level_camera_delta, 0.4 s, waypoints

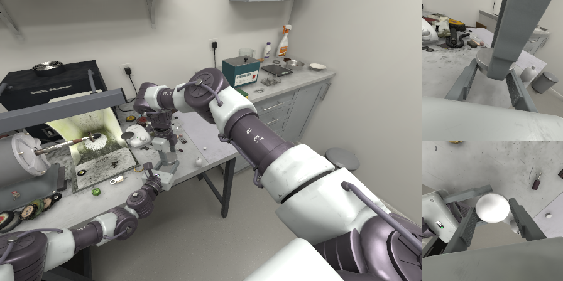R -177 546 494, 0 100 0, 25 0 97, 65. L -176 571 496, 25 14 96, 97 0 -25, 56. Camera 621, 0 67 74, 100 0 0

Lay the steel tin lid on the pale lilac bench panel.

R515473508500500500488 L499500500500500500489
